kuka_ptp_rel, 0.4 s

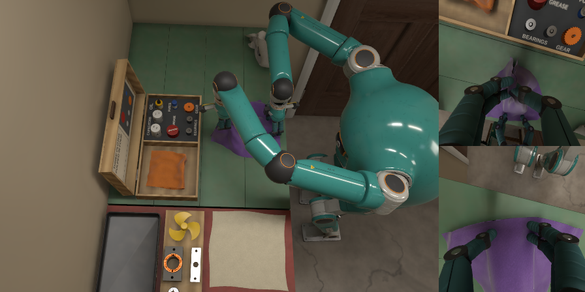R joints 113 65 -75 133 92 -85 -13, 380 -114 778, 0 2 -100, -28 96 2, 50, tips 0 -34 146, 12 33 146, -12 33 147. L joints 135 28 -80 61 -77 95 -15, 570 -56 886, -1 1 -100, 21 -98 -2, 0, tips 0 6 142, 12 -5 143, -12 -6 144. Torso joints 310. Base. Camera 620 637 2126, -3 -44 -90, -100 -1 4

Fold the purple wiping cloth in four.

R: GRIP(51.4)
L: PTP_REL {A1 1.01, A2 0.28, A3 0.40, A4 0.50, A5 0.49, A6 0.81, A7 2.02}
